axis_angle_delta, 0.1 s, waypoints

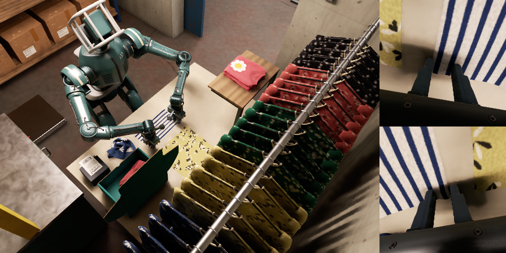R 499 -109 19, 0 0 -100, 100 0 0, 24. L 485 125 17, 0 1 -100, -100 -1 0, 29. Base. Camera 1176 -590 1501, -34 42 -84, 75 66 3

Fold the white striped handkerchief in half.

right position: 0.0 0.0 -0.6; rotation: -0.03 -1.00 0.02 0.4
left position: 0.0 0.0 -0.6; rotation: -0.05 0.12 -0.99 0.5
base: 0.0 0.0 0.0
